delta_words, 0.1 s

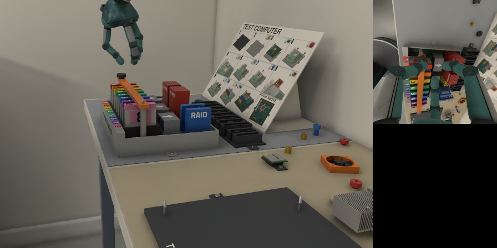R -150 156 1034, 22 97 9, 98 -21 -6, 36, tips 0 -26 152, 23 13 153, -23 13 153. Base. Camera 331, 1 32 95, 100 -3 0

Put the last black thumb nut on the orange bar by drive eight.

R right 5 away 1 tipaway 3 ccw 15 tipright 10 close 1t500500500i501500500m500500500 B500500500
